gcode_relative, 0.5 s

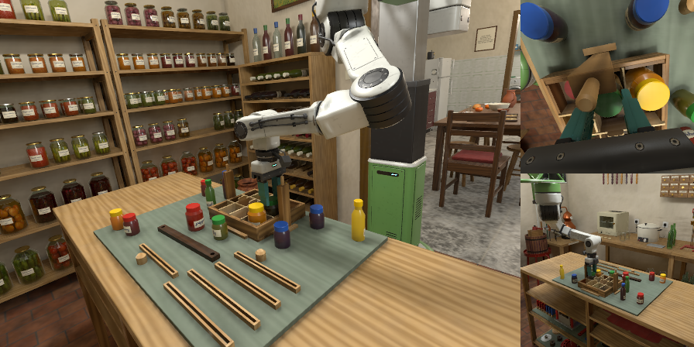R 578 -92 98, 0 0 -100, 100 -1 0, 43. Base. Camera 1138 503 430, -63 -72 -29, -73 68 -9

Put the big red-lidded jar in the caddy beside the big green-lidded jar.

G91 G1 X0.4 Y0.1 Z0.3 A0.0 B0.0 C0.0 S57.5
